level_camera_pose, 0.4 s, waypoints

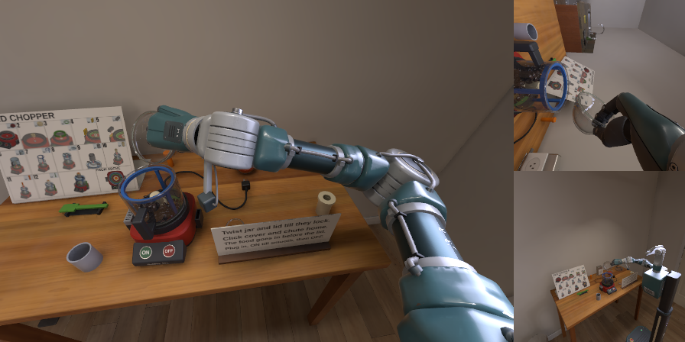R -182 247 384, -22 53 82, -96 -28 -8, 0, tips 13 41 124, 22 52 125, 6 55 125, -10 43 56, -22 42 50. Base. Camera 558, 0 67 74, 100 0 0
R454562346478553582404472492000t500500500i500500500m500500500r500500500l500500500 B500500500

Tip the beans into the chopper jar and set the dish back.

R461562350463575555412453504000t508545468i495477487m498474482
